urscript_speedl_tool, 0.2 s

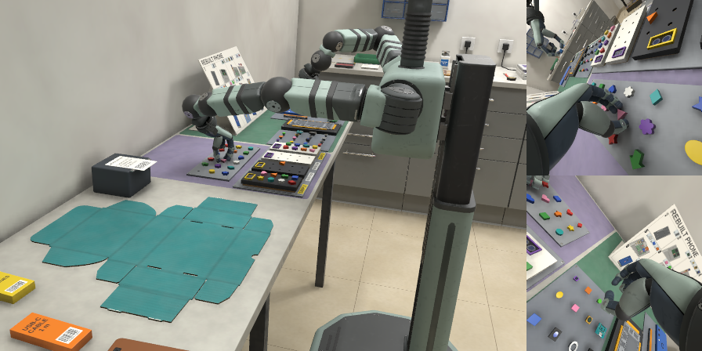R 109 446 1810, 0 100 -1, -96 0 27, 5, tips 14 26 91, 15 52 92, 5 37 62, -9 33 55. L -106 543 1541, 1 100 0, -71 1 -70, 20, tips 12 -23 104, 20 -56 105, 5 -56 105, -9 -33 55. Base. Camera 557, 1 36 93, 100 -4 0

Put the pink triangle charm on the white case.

speedl(in_tool([0.000, 0.000, 0.000, 0.00, 0.00, 0.00]), a=5) # right
rq_move(237) # right
set_thumb([0.000, 0.000, 0.000]) # right
set_index([0.000, 0.000, 0.000]) # right
set_middle([0.000, 0.000, 0.000]) # right
set_ring([0.000, 0.000, 0.000]) # right
speedl(in_tool([-0.001, -0.005, 0.000, 0.00, 0.00, 0.00]), a=5) # left
rq_move(191) # left
set_thumb([0.000, 0.000, 0.000]) # left
set_index([0.000, 0.000, 0.000]) # left
set_middle([0.000, 0.000, 0.000]) # left
set_ring([0.000, 0.000, 0.000]) # left
set_base([0.000, 0.000, 0.00])
